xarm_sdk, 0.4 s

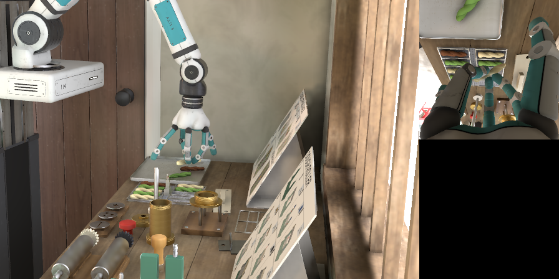R 511 51 918, -3 -2 -100, 73 -69 0, 11, tips 0 -13 147, 97 -32 140, 8 11 146, -8 11 146, -98 -31 141. Base. Camera 1112 -1691 1423, -29 93 -24, 95 30 2
arm.set_servo_cartesian([510.8, 50.7, 918.0, -179.8, 2.0, 46.7])
arm.set_gripper_position(57)
arm.move_thumb(0.0, -12.7, 146.6)
arm.move_index(97.4, -32.0, 140.4)
arm.move_middle(7.8, 11.4, 146.3)
arm.move_ring(-8.0, 10.8, 146.3)
arm.move_little(-97.6, -31.4, 140.5)
base.move(0.0, 0.0, 0.0)

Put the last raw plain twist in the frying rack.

arm.set_servo_cartesian([519.9, 10.3, 912.3, -180.0, 2.0, 20.6])
arm.set_gripper_position(0)
arm.move_thumb(0.0, -7.8, 144.1)
arm.move_index(97.4, -32.1, 140.3)
arm.move_middle(5.4, 8.0, 144.1)
arm.move_ring(-6.2, 8.1, 144.8)
arm.move_little(-98.2, -31.7, 140.1)
